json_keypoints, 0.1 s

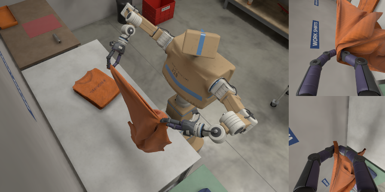R 475 -245 547, 77 29 -57, -63 13 -77, 0, tips 0 -7 147, 0 9 148. L 502 273 660, 43 -83 -34, -38 18 -91, 0, tips 0 9 147, 0 -7 148. Base. Camera 888 606 1558, -36 -45 -82, -80 60 3
{"right": {"points": [383.1, -279.7, 616.3, 481.3, -246.6, 555.0, 468.8, -244.1, 539.6], "thumb": [0.0, -6.7, 147.0], "index": [0.0, 9.1, 147.8]}, "left": {"points": [450.2, 372.7, 701.7, 498.4, 274.5, 651.4, 506.1, 271.0, 669.6], "thumb": [0.0, 9.2, 146.6], "index": [0.0, -6.6, 147.7]}, "base": [0.0, 0.0, 0.000]}

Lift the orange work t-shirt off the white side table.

{"right": {"points": [383.7, -286.2, 616.1, 481.9, -253.2, 554.8, 469.4, -250.7, 539.3], "thumb": [0.0, 28.4, 122.5], "index": [0.0, -39.0, 108.9]}, "left": {"points": [449.9, 373.3, 701.9, 498.3, 275.1, 651.6, 506.0, 271.6, 669.8], "thumb": [0.0, -24.8, 123.3], "index": [0.0, 41.0, 108.1]}}
